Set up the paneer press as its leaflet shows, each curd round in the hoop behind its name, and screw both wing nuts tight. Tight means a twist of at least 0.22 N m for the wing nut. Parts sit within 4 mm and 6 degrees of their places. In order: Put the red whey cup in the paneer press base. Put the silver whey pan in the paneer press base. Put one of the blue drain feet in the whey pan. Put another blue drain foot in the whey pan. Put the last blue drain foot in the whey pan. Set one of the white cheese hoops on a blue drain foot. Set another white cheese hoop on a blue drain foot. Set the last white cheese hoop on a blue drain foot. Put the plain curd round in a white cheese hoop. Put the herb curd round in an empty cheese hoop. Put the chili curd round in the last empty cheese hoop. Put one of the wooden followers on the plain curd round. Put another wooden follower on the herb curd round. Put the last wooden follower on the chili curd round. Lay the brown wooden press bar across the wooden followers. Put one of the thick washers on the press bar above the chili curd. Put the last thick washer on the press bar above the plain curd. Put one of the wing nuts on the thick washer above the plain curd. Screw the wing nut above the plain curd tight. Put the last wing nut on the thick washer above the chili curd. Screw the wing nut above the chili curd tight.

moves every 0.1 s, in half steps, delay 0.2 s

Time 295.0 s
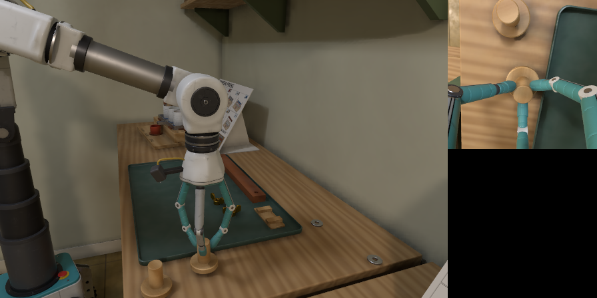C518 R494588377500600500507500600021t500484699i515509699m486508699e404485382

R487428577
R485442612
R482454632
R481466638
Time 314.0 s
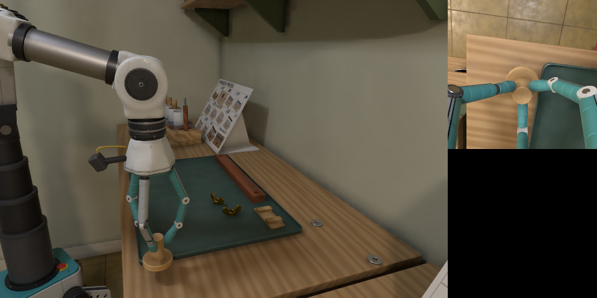C518 R472580373501600500507500600021t500483699i514508699m485509699e382483385

R488458641
R488462641e518496505
R487462643e524500507
R487464643e530502509
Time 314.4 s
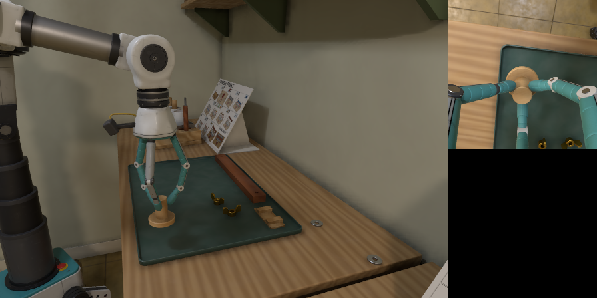C518 R470573396501600499507501600021t500483699i514508699m485509699e379479384

R489462644502500501500e538502512
R488462641
R487464643
R488464641
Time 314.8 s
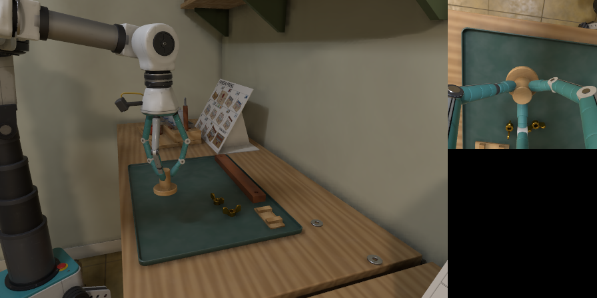C518 R468567420501600499507501600021t500483699i514508699m485509699e381479385

R487464643e565512526
R488464641
R487464643
R488462641
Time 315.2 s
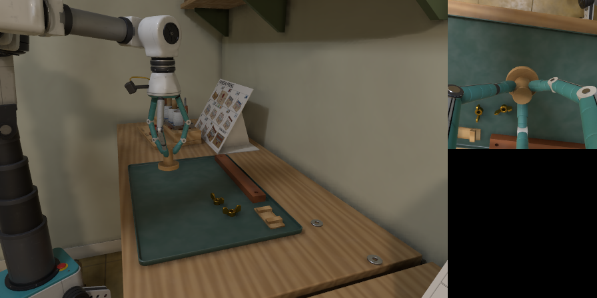C518 R466561444500600499507501600021t500483699i514508699m485509699e390479389

R487462643
R487462640
R487464640
R486464642
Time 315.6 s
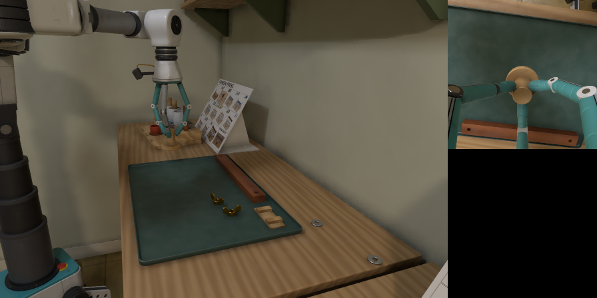C518 R464555467500600500507500600021t500483699i514508699m485509699e403481396

R486464642
R488462641
R487462640
R487462640
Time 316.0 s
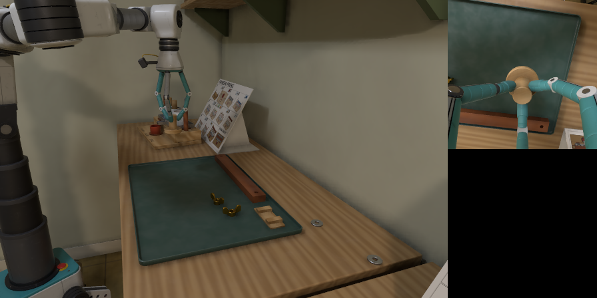C518 R462549491500600500507500600021t500483699i514508699m485509699e419484408

R486462642
R484464641i486492495m514490494
R484464641e562506620
R485464639e553500623
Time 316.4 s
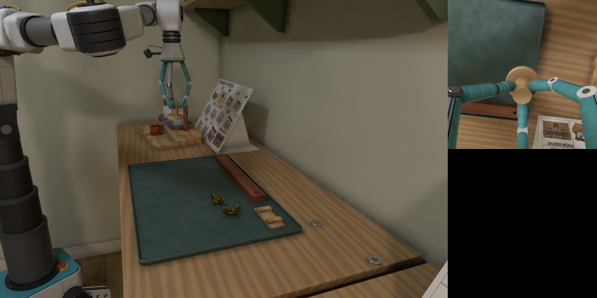C518 R460543515500600500507500600021t500483699i514508699m485509699e434487426

R485462639e546492626
R485462639501500498500
R485462639
R487460640e521478633
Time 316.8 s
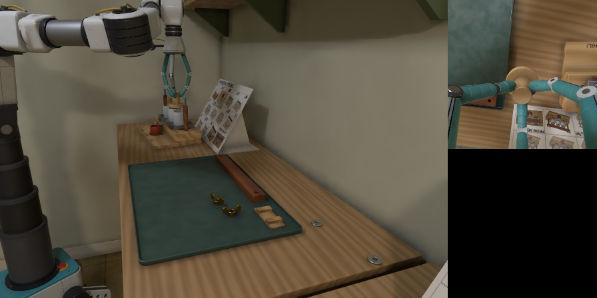C518 R458538539500600499507501600021t500483699i514509699m485508699e444487448

R485462639e511468633
R484466641e502462632
R484476641e494456630
R486490642e486464630
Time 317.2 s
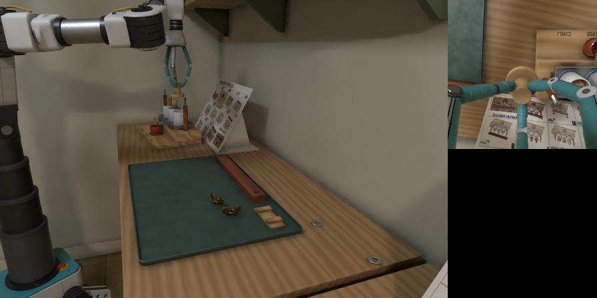C518 R457532562500600499507501600021t500483699i514509699m485508699e448484472

R487514636e481484624
R488544624e480508608
R488578600
R491604572
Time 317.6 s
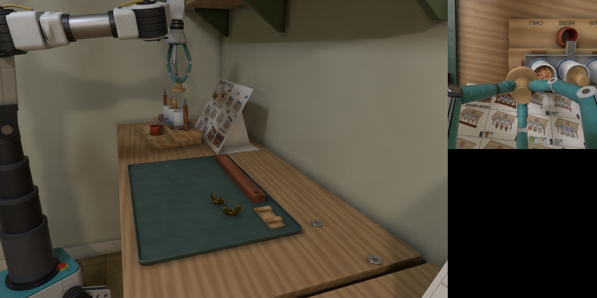C518 R455532586500600499507501600021t500483699i514509699m485508699e446478495

R492608543
R496590519
R498556506
R497528500
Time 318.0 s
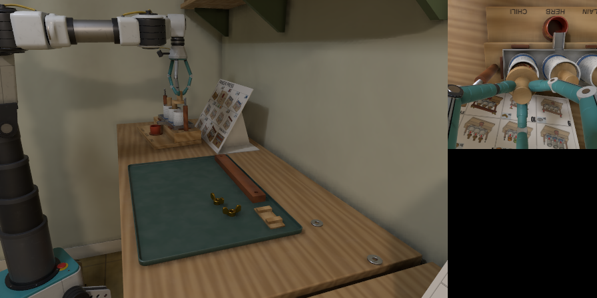C518 R453548598500600499507501600021t500483699i514509699m485508699e443484507

R496508499
hold
Ri487491495
hold
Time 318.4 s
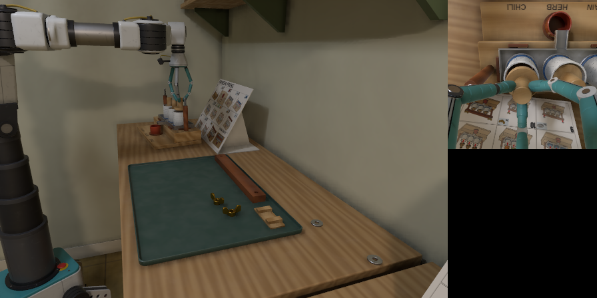C518 R454554599500600500507500600021t500483699i514509699m485508699e443488507

hold
hold
R494496498
R495496497
hold
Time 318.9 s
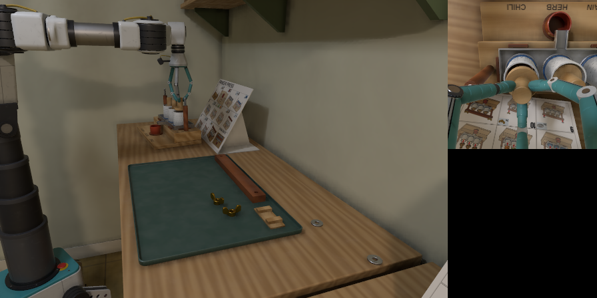C518 R453554599500600500507500600021t500483699i514508699m485508699e443488507

hold
R496498499
R496498499
hold
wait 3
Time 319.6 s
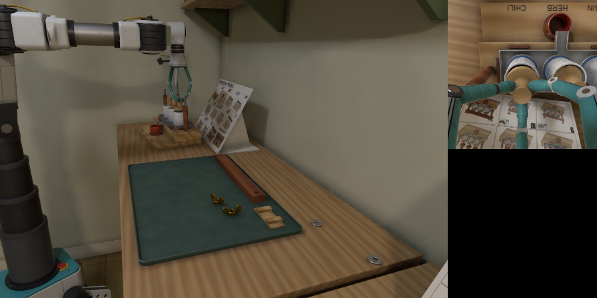C518 R453554598500600500507500600021t500483699i514508699m485508699e443488507

R497500500
R497504500
R496508499
R496512499
R497516498
R498520499
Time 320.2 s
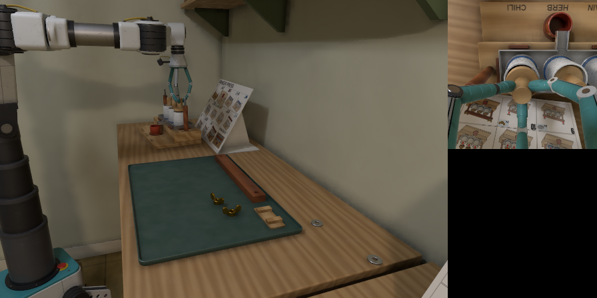C518 R453555598500600500507500600021t500483699i514508699m485508699e443489507

R498520499e501504498
R497516500
R497510500
R496506499t500508498i489493496m511493496
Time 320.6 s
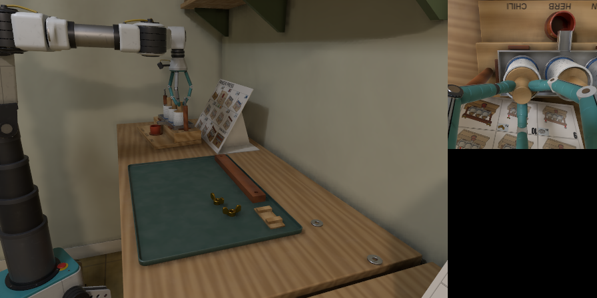C518 R453559598500600500507500600021t500483699i514508699m485508699e443490507

Rt500503499i496497499m504497499
Rt500499500i501500500m499500500
Rt500499500i501501500m499501500
Rt500498500i502501500m499501500
Rt500498500i502501500m498501500
